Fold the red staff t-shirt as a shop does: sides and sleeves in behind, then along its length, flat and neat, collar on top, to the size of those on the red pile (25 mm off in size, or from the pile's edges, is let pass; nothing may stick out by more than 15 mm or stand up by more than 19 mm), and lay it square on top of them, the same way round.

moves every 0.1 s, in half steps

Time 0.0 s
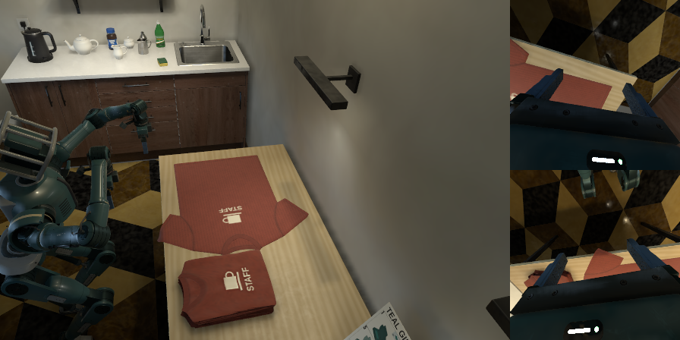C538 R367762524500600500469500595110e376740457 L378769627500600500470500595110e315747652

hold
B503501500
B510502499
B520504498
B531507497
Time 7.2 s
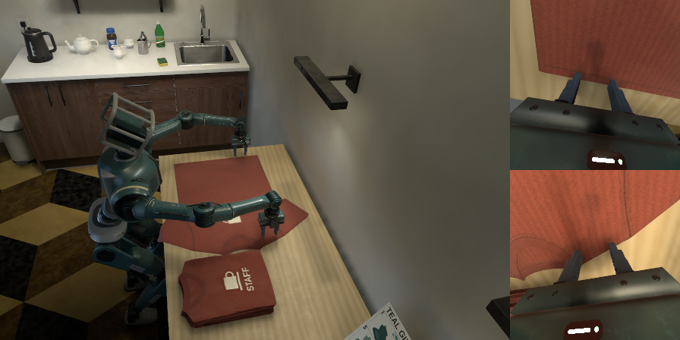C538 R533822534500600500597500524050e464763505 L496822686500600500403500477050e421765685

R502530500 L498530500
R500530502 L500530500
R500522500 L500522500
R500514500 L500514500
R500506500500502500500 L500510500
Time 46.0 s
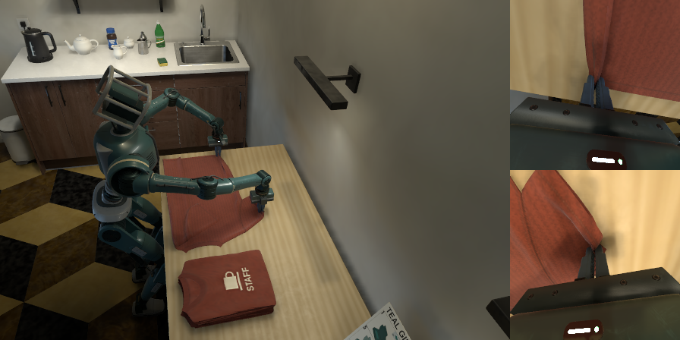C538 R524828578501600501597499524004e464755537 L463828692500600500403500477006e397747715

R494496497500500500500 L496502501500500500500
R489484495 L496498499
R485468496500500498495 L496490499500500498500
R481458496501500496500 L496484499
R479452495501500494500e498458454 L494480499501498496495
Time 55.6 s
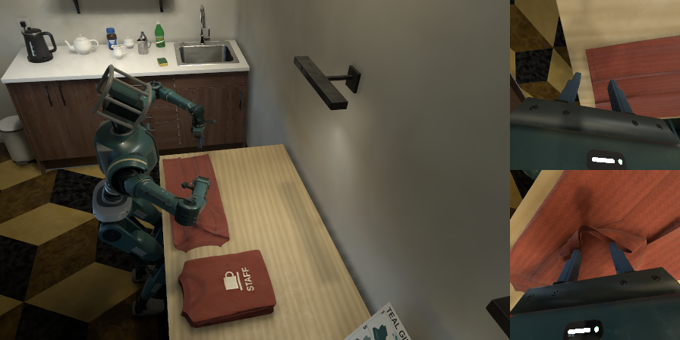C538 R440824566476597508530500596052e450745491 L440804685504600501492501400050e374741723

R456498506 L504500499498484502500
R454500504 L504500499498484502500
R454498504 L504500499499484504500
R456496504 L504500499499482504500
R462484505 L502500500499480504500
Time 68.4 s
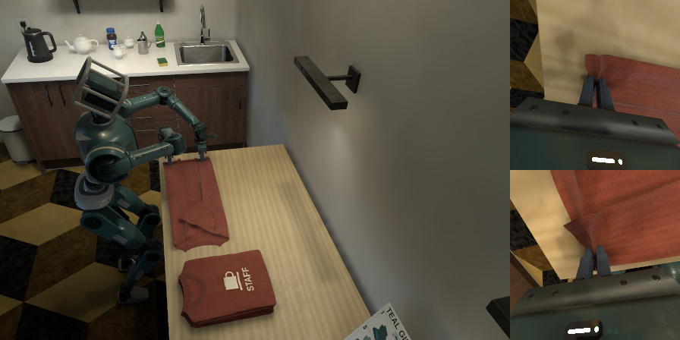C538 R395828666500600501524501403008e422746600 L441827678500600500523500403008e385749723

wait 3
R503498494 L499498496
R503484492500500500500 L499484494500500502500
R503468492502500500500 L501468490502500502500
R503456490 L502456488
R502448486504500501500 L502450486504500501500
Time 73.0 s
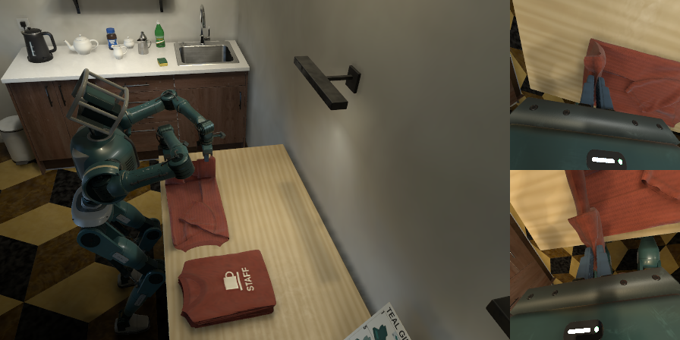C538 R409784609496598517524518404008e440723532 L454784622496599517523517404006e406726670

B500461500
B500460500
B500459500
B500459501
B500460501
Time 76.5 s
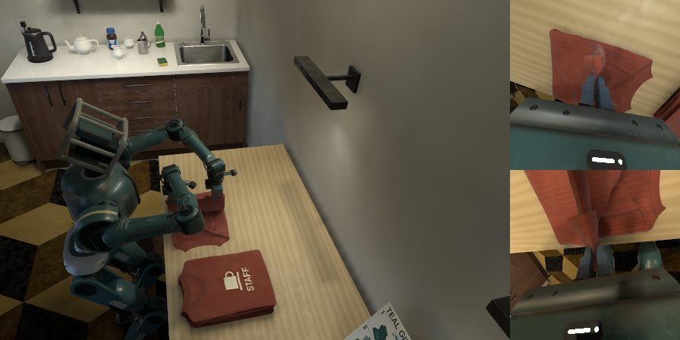C538 R425789547494597525524526406008e457727465 L470789559494597525523525406006e424728603

R509534477515500504500 L507532477515500504500
R509534477515500504500 L507534475514502502500
R509534477515500504500 L507536477514502502500
R507536479515500504500 L507536479515500504500
R507538479517502504500 L507534479515500504500
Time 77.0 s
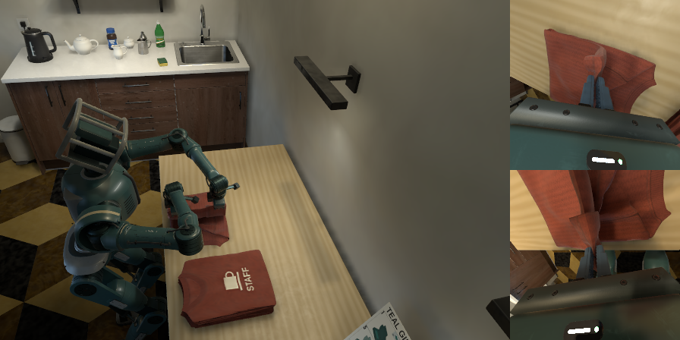C538 R427798541491592538522539411008e457736452 L472798553490592537521538410006e429732590

R507538479517502504500 L507536477515500504500
R507538479514500502500 L505536479517500504500
R507538479514500502500 L506538481516500502500
R507538479515500504500 L506538481514500502500
R505540479515500504500e483530448 L504538481515500504500
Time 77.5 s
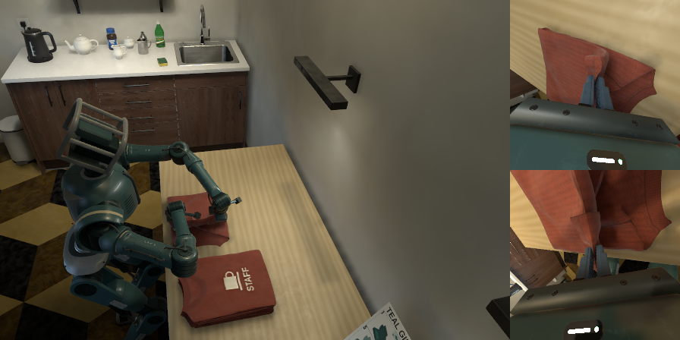C538 R428808535488586550520552417008e454747438 L473808548488586550520551416006e431740576

R504540481515500504500 L504538481515500504500
R504540481514500502500 L504540481514502502500
R504540481512500502500 L504540483514502502490
R504536483512500502500 L504536483512500502500
R504532487510500503500 L504532485510500503500e485546452
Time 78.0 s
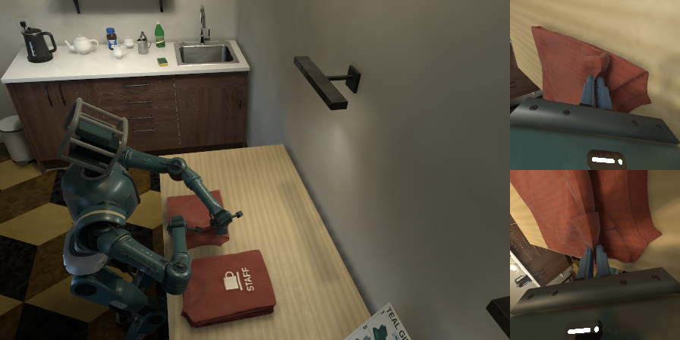C538 R429817532486579560519561423008e449755427 L474817544486579559518561423005e430750560

R505526491508500501500 L504524487506502501500e488556471
R503518494504500501500 L501516494504502501500e490560487
L500508502e494540499
L501504504502498500500
hold
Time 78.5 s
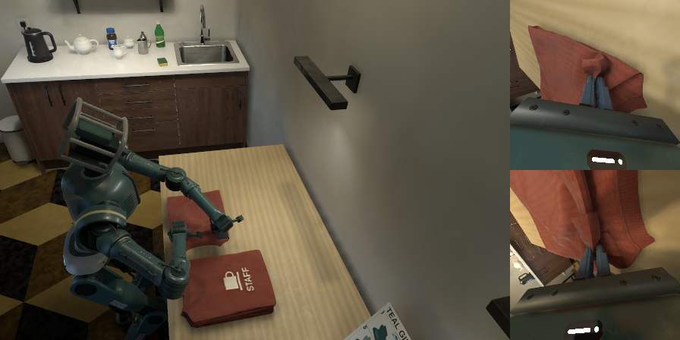C538 R430821530485577563518564426008e447757424 L474821543485577562517564425005e428761556

hold
hold
hold
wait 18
R499496504500500500505 L499496504498500500514
R499492508498500498519 L497492508496500499522
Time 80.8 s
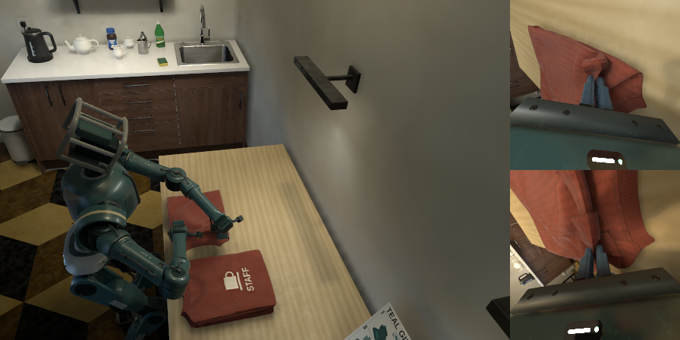C538 R430821530485577562518564425009e447757424 L474821543485577562517564425009e428761557

R497488510494500497500 L497488510494500497500
R497486510490500497521 L499486508492500497522
R497484508488500498500 L499486506488500498500
R499484506483500496516 L499486504483500496516
R498486502479500495500 L500486502477500495500e506476560
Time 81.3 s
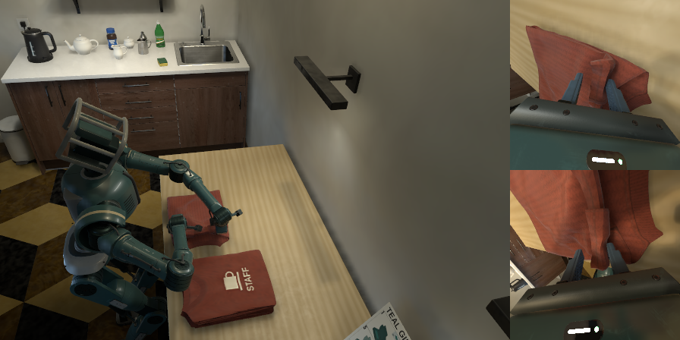C538 R429817532487583554520556419048e451754431 L474817545487583554519556419048e430758568

R500484500475500493508 L500484500473500494508e506472562
R501484496471500494500 L500484498471500494500
R501484496467500492500e523456564 L501484494469500494500
R501486494467500492500 L503488494467500492500
R501488494467500492500 L501488494467498492500
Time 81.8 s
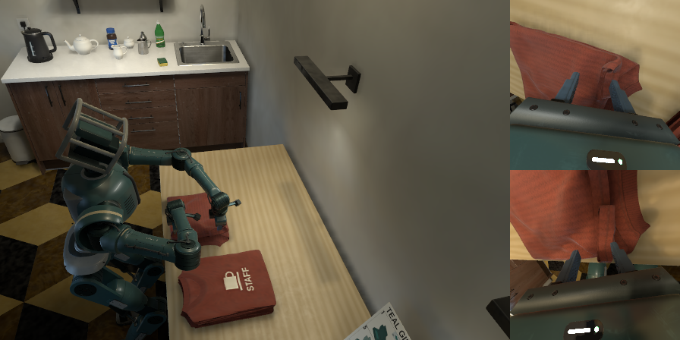C538 R429814531493595530523531408056e457745445 L474813544493595530521531407056e430753585

R501488496469500492500 L501490494467498492500
R499492496469500492500 L501492494469500492500
R500494498473500494500 L502494498473500494500
R500496500479500495500 L500496500479500497500
hold
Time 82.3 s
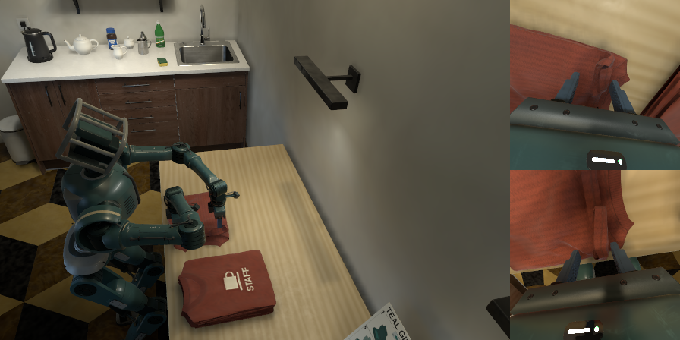C538 R430812530499600505524505403056e458738460 L474812543499600505523505403056e427755598

L500500500496500499500
hold
R500500500500500500500
R498500502500500500494 L500500502500500500494
R495500507498500500500 L501500508
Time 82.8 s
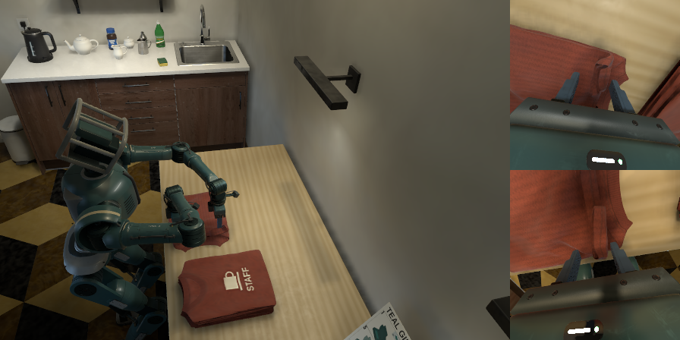C538 R429812530499600504524504403051e458738461 L474811543499600503523503403052e427756599

R490502514498500500488 L504500516498500500487
R485502520 L505502524
R481504525498500498483e497492541 L506504527498500500483
R481506527496500499500e496496547 L502504530496500499500
R484510528496500499482 L500508530496500499482
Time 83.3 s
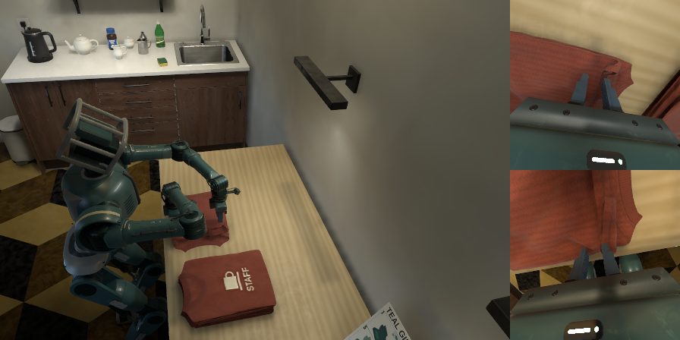C538 R426813536500600501524501403024e458738470 L475812549499600501523501403024e425756604

R488518528 L496516529
R493528523500500500493 L495528523500500500492
R498534512 L496534515
R500536502 L500536502
R504530487 L504530485
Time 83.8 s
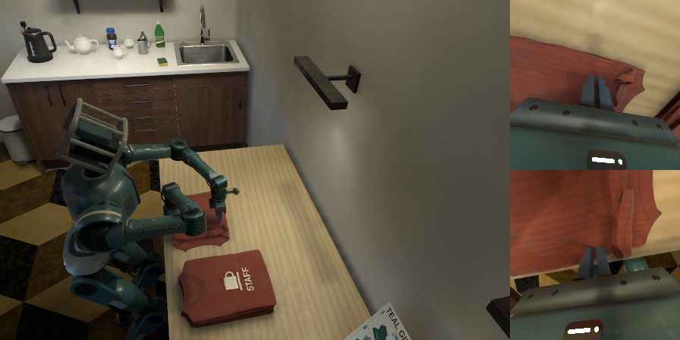C538 R424820540500600500524500403007e458742476 L475819554500600500523500403006e423760607

R507520475 L506520471
R509510464 L507510463
R511506460500500500497 L509504462
R510502458 L509502460
R510502458500500500506 L509502460
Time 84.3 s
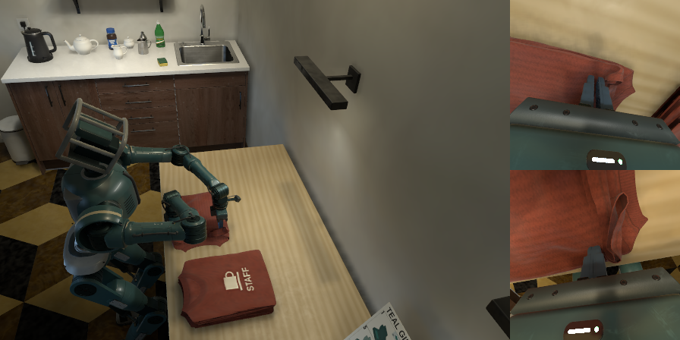C538 R426823531500600501524501403000e459743468 L477822545500600500523500403006e426761599

R510502458 L510502458
R511504460 L510502458
R511504460e499492460 L509502460
R511502460e497488462 L509502460
R509496460 L509498462
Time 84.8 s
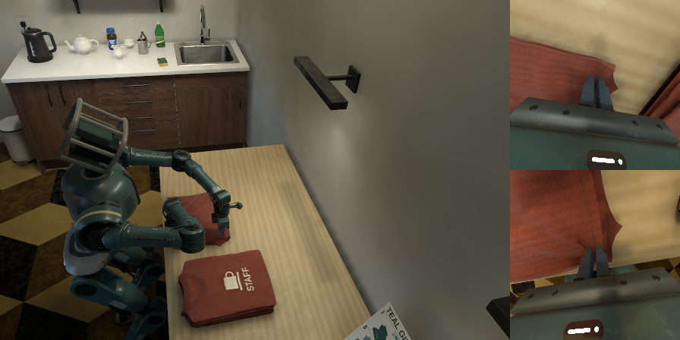C538 R429823521500600501524501403007e458742456 L479822534500600500523500403006e428761589

R509490464 L509492464
R506480473 L507478475
R504468483 L504466483
R501464494 L501464494
R500466500 L500466498
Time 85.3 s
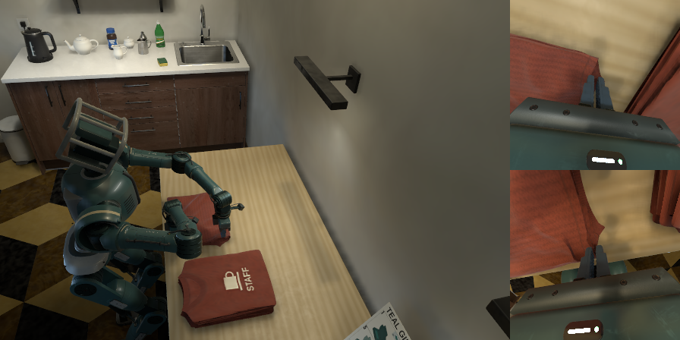C538 R430818515500600501524501403007e457738449 L481817528500600500523500403006e430758583

R500474502 L500474502
R498482502 L501482504
R498492502 L500492502
hold
hold
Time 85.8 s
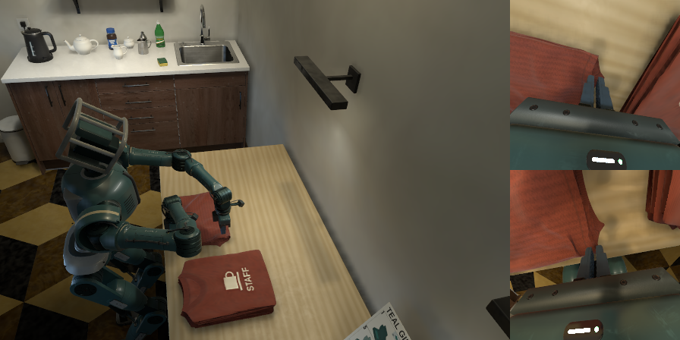C538 R430813515500600501524501403007e457735448 L481812528500600500523500403006e430756584

R501502506500500500507 L499502506502500502508
R500504512504500499519 L495506511504500501520
R496508517506500501500 L494510517506500501500
R494510517508500503523 L494512519506500501526
R496514517508500503500 L494516519508500503500
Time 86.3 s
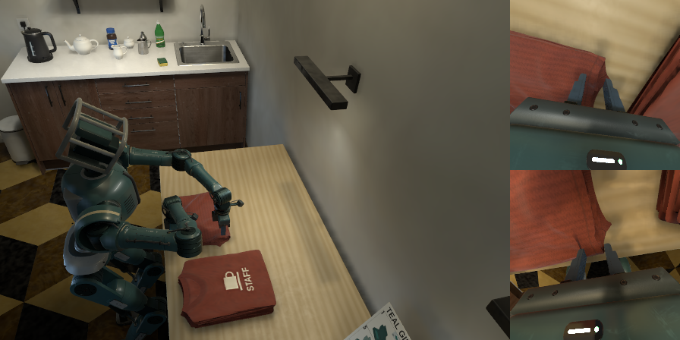C538 R429815518499600504524505403034e457737449 L480814531499600504523504403032e430756585

R498516516508500503515 L494518517508500503516
R498520512508500501500 L497520510508500501500
R499522508506500501500 L499522508506500501500
R498526502 L498526502504500501500
R502526502 L500528502
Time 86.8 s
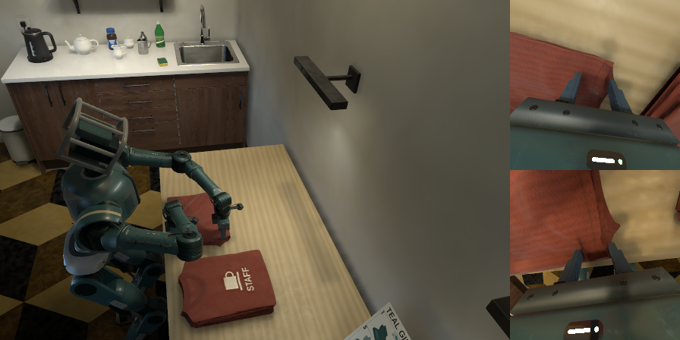C538 R429821521497599510524510403049e457742449 L479821534497599510523511403048e430758584

R500528502 L500528500
R500528500e501512508 L500528500
R500526500e503510506 L500526498502500500500
R500522500e503508504 L500520500
R500518500 L500516500
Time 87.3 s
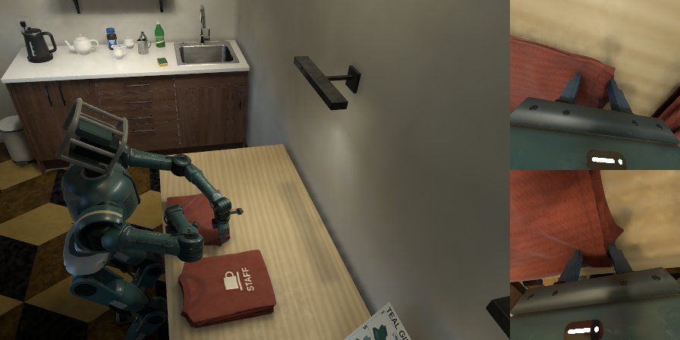C538 R429827521497599511524511404049e458745451 L479827534497599511523511403049e429762582

R500514500 L500512500
hold
hold
R500512500500500500496 L500508502500500502496
R500510502502500502490 L499508504500500502492
R499510504 L499508504502500502500
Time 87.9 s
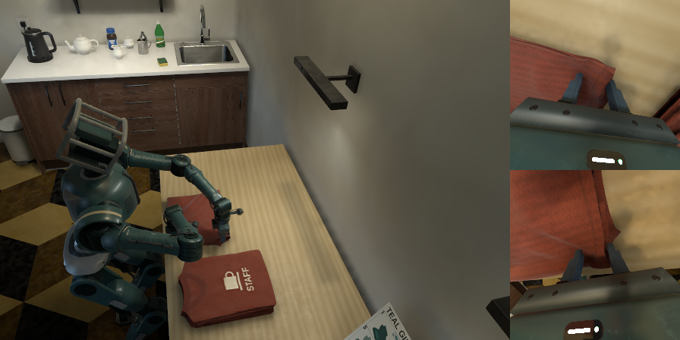C538 R429827522498599511524512404040e458746451 L479827534497599511523512403041e429762582

R500510502502502502497 L499506506502500502496
R500510502 L499508506502500502500
R498510502502500502494 L499508506502500500495
R499510504 L499508506
R499510504502500502495 L499508506502500502495
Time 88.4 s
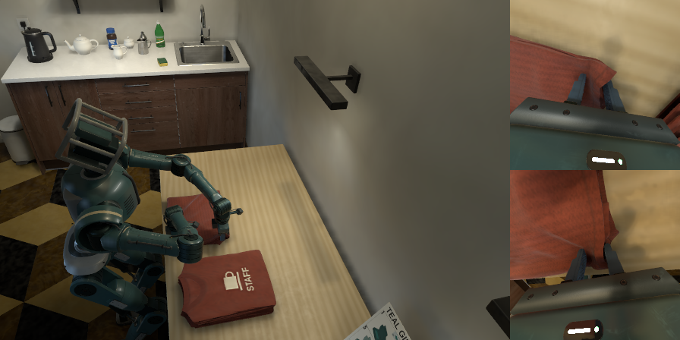C538 R429827523497599514524514404033e458746450 L478827535497599513523513404033e429762582

L499508508
R499510504502500502494 L499508506502500502495
L499508508504500501500
R499512504502500502494 L499508506504500501495
R499512504 L499508508
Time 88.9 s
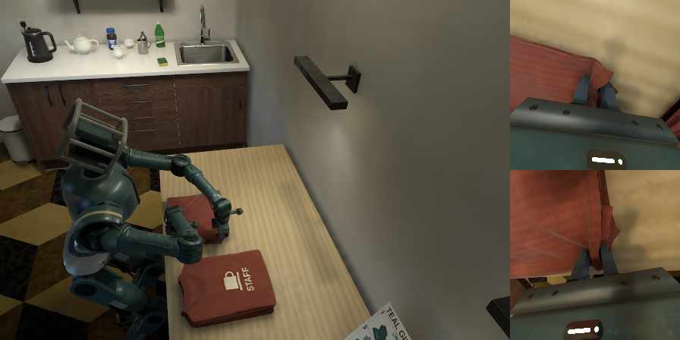C538 R428827524496599516524516404021e458747450 L478827536496599516522516404021e429762582

R499512504502500502495 L499508508502500502495
R499512504 L499508508
R499512504502500502494 L499508506502500502494
L499508508
R499512504502502502495 L501508508502500502496
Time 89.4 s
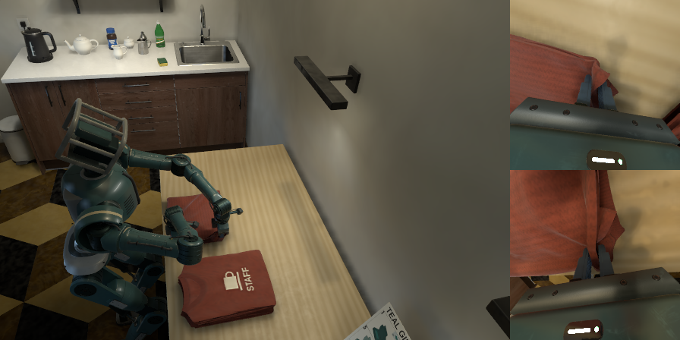C538 R428827525496598518524518405014e458747450 L478827537496598517522518404013e429761582

L501508508
R500512502500500500495 L501508506502498500496
R500512500
R500512500500500500495 L501508506500500500495
R500512500500500502495 L501508506500500502495
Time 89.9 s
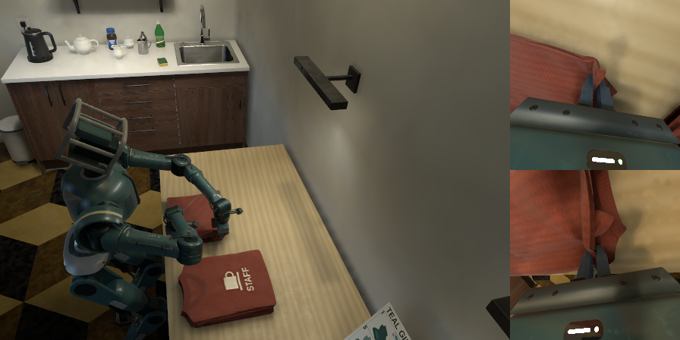C538 R428827525496598519524520405007e457748449 L478827538496598518522518404008e429761582

hold
hold
hold
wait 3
R500508500496502501500 L501504506500500500500
R500502500 L501498506498500498500
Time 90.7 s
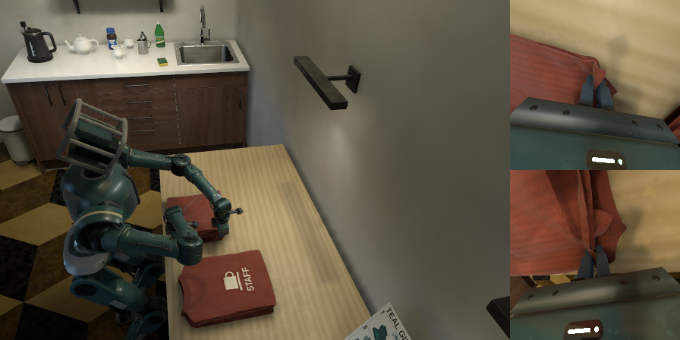C538 R428827525496598519523519405007e457748449 L478827538496598518522518404008e429761582

R498492502494500499500 L501488508496498499500
R497484505492500499500 L499480508494498499500
R497476506492500499500 L499476506492500499500
R499474506494500499500 L499474504492500499500
R499474504494500499500 L501474504494500499500
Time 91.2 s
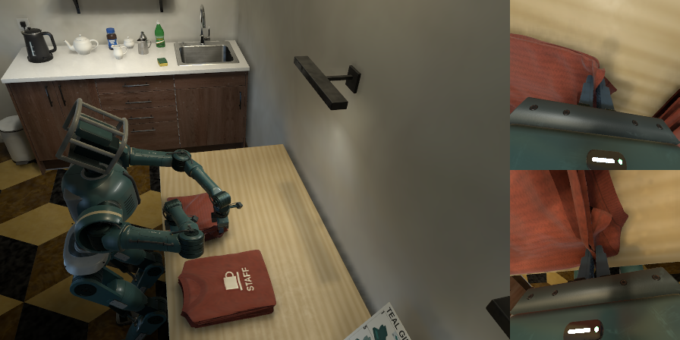C538 R428822526497599513523513404006e458744454 L477821539497599512523512403008e429759588

R499476504494500499500 L501476506494500497500
R499482504494500499500 L499482504
R499488504496500499500 L500490502496500499500
L500496500
hold
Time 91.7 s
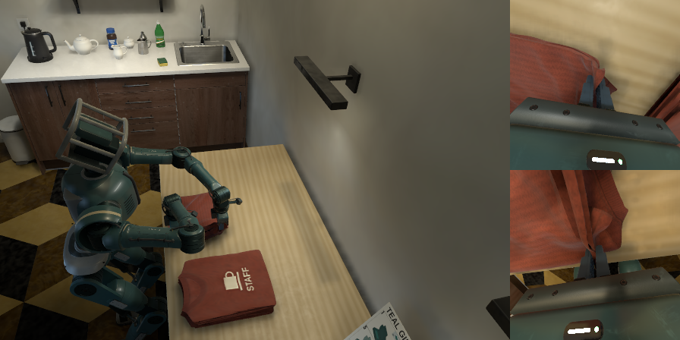C538 R427818527498600509524509403006e458741457 L477818540498600508523508403008e429758591

L500500500
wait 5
R502508498 L500512498502500502500
R501516496502500502500 L501522496504500501500
R501520494 L501528494506500501500
R501518494e500502498 L501528492508498501500
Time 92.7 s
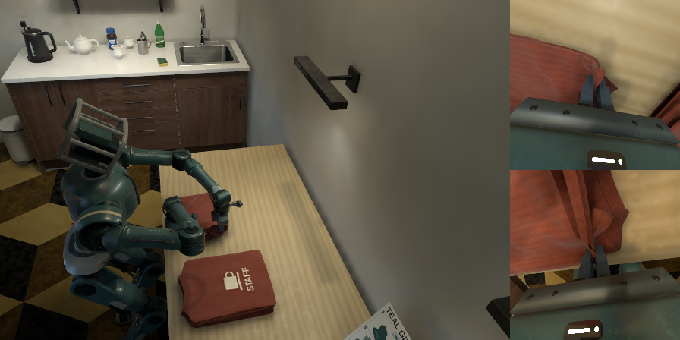C538 R428821526497599510523511403006e458743455 L478821539497599511522511403008e429759589

R501514496 L501526494510498501500
R502510498500500498508 L501520496508500501500
R501506496 L500514498504500501500
R501502492500500500514 L500506500502500502500
R503500490 L500502500
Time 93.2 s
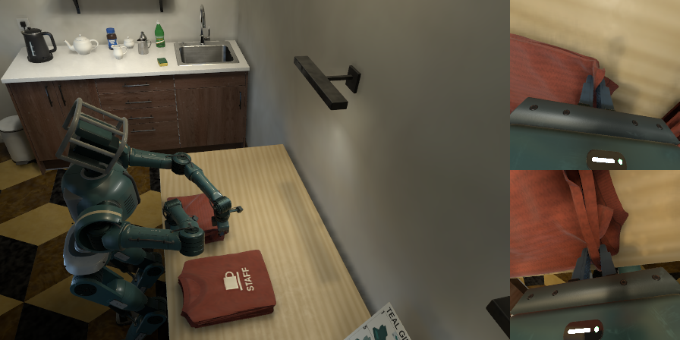C538 R428823525498599510523510403023e458743455 L478826538496599517523517404008e429760583

R504500487500500500518
R504500485
R504500485500500500516
R502500488
R503500492
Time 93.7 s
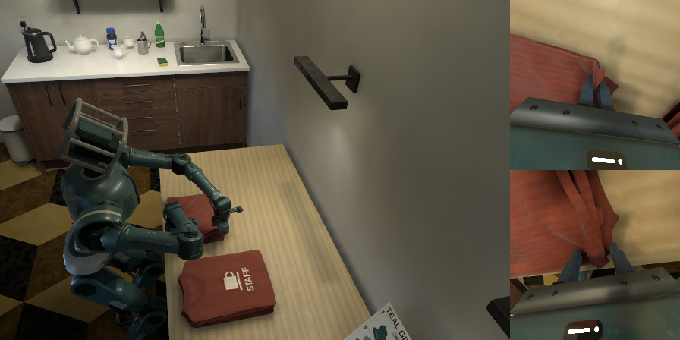C538 R429823522498599510523511403052e458743451 L478826538496598517523517404008e429760583

R501500496
hold
hold
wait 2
R502502500512498502496
R504504501523498505500
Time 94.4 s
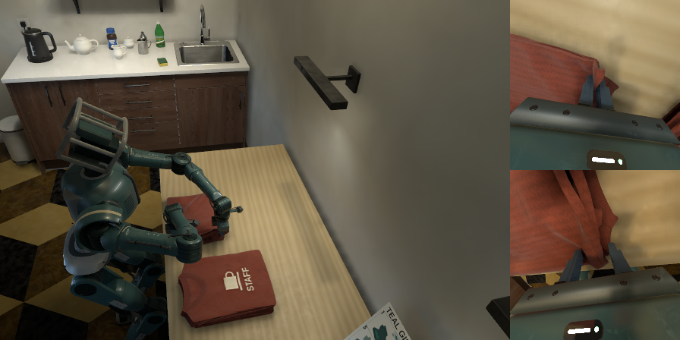C538 R429823521496599516524516404048e457743448 L478826538496599517523517404008e429760583

R505504503527500506500
R505502507525500507500
R505506509521500505500
R503512510513500504500
R501514510506500501500
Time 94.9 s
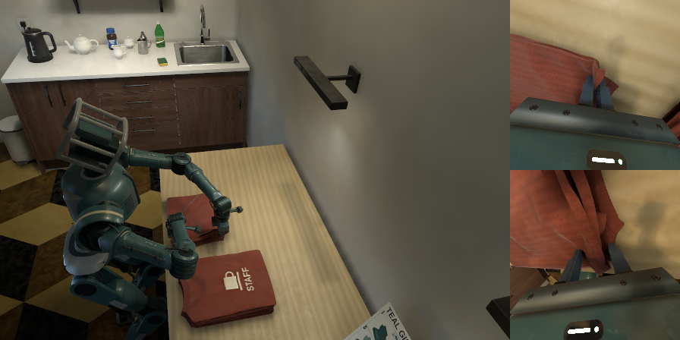C538 R430825523492594533522534409048e454749437 L478826538496598517523517404008e429760583

R499514510
R501510506
R501510504
hold
hold
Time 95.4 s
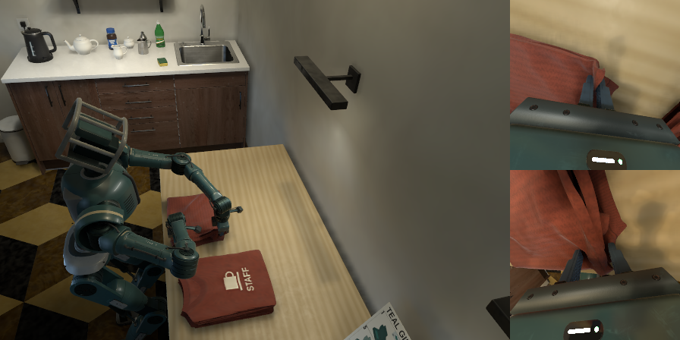C538 R430825524492594533523534409048e454749438 L478826538496598517523517404008e429760583

hold
R496510501
R494510501
R490510501
R488510502502500502496
R490512501
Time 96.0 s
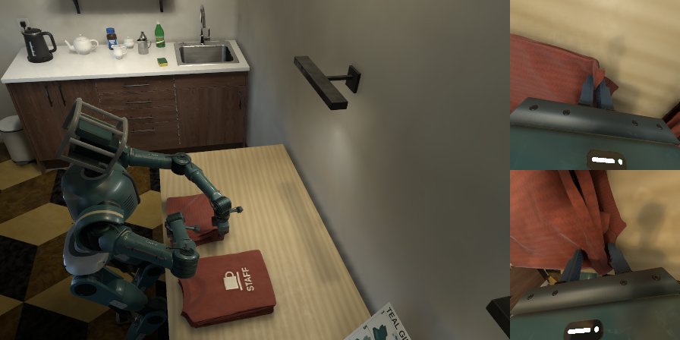C538 R429825525493594533523534409047e454750438 L478826538496598517523517404008e429760583

R494510503503500504496
R495512505503500504500
R497510505504500501496
R497512505
R497512505502500502496
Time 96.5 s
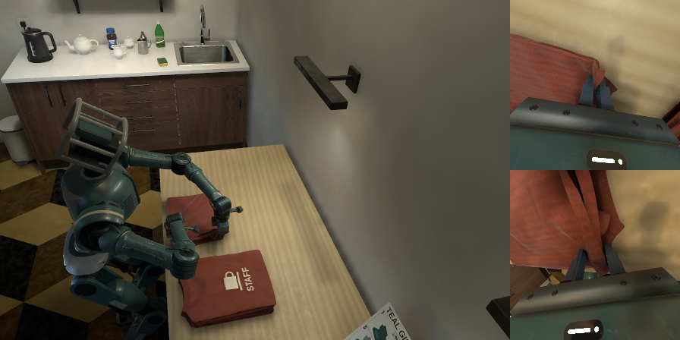C538 R428825525492593535523535409036e454751438 L478826538496598517523517404008e429760583

R497512506503500504500
R497510506505500503496
R499512504
R499512504502500502496
R499512504502502502500
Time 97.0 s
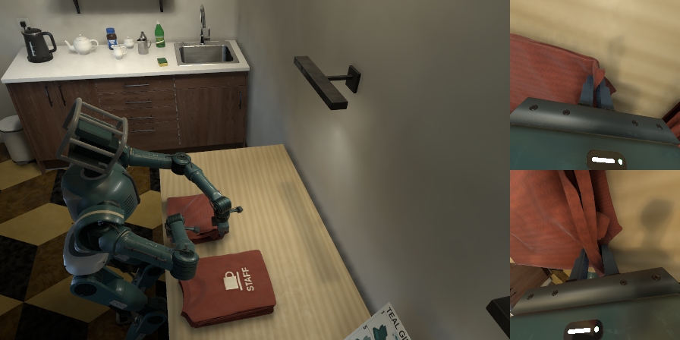C538 R428826526491593536523537410024e454752438 L478826538496598517523517404008e429760583

R497512506502502502496
R497512506502500502500
R497512505502500502495e501506504
R499512504502500502500e500506502
R499512504502500502494e500506502
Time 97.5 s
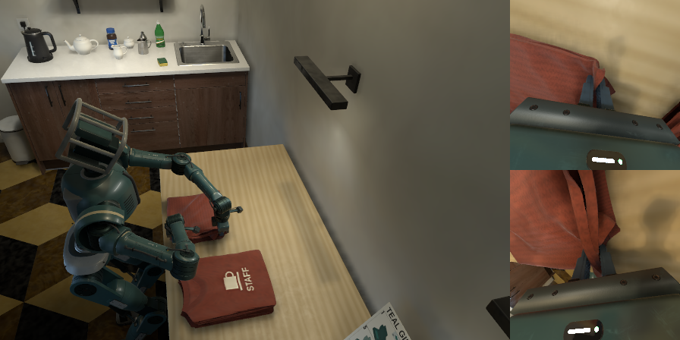C538 R428826527491592538522539411018e454752438 L478826538496598517522517404008e429761583

R499514504502500502500e501506504
R498514502502500500494e500506502
R498514502e501508504
R498512502498500502495e501510504
R498512502498500502500e501510504
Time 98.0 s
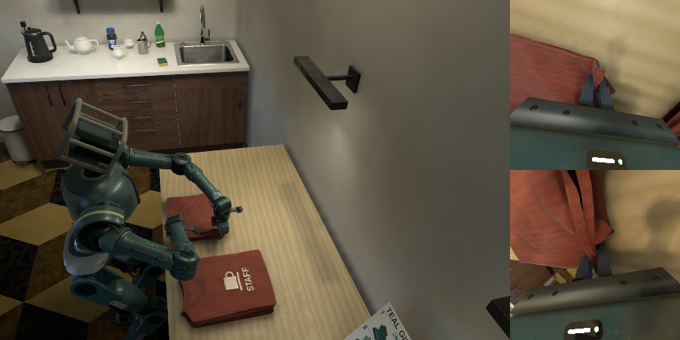C538 R427826528491591541522542412010e454752438 L478826538496598517523517404008e429761583

R500514500498500500495e501508506
R500514498498502500495
R502514498496502501495
hold
R502514498496500501500
hold
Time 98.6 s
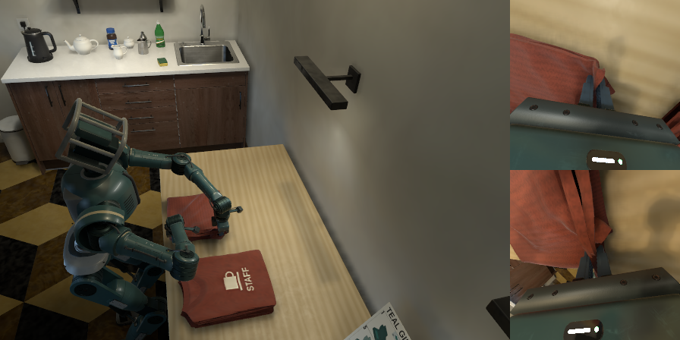C538 R427826529490591541522542412009e454753438 L478826538496598517523517404008e429761583

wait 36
R502512498
R500506498494500499500 L500496502
R500498500492500499500 L500490502
R498488502490502497500 L501484504498500500500
R499478504488502498500 L501478506
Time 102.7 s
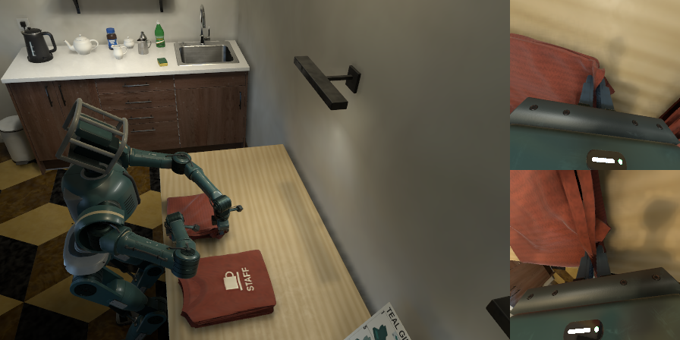C538 R427824529491592538522539410007e455751440 L478824539496599516522517404008e429760584

R497470506486500498500 L499472508498500498500
R497464508486500498500 L499470508498500498500
R497462508485500496500 L499468508496500499500
R497462508485500496500e508456541 L499468508494500499500
R497464508485500496500e506456542 L499466508492500499500
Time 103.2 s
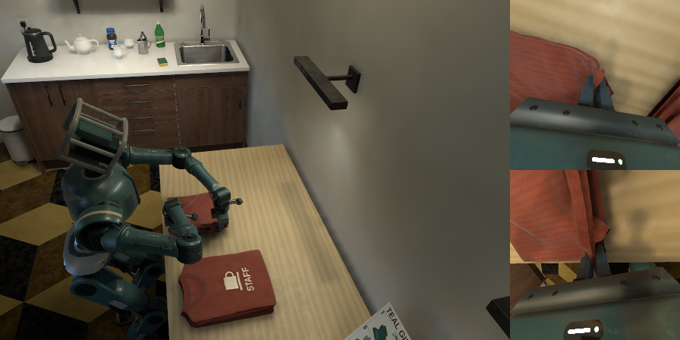C538 R427815531494597525523526406007e458743450 L477816541497599513522513403008e429756589

R497464508485500496500e503464540 L499466508494500499500
R497466508486500498500 L499466508494500499500
R497472506488500498500 L497470506494500499500
R499480506490500497500 L499478506
R498486502 L501484504498500498500
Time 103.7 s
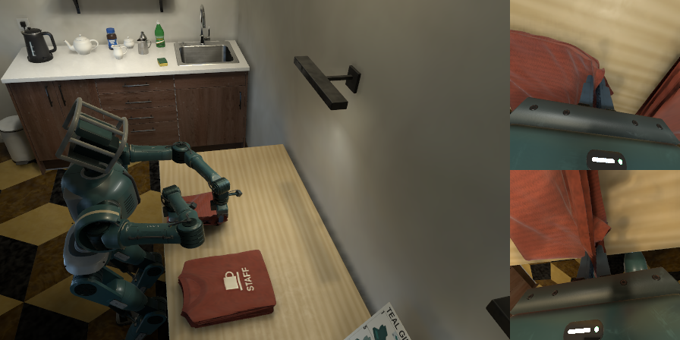C538 R426808532497599514523514404007e458735458 L477807543498600507522508403008e428752595

R498492500496500501500
R500498500498500500500
hold
hold
hold
hold
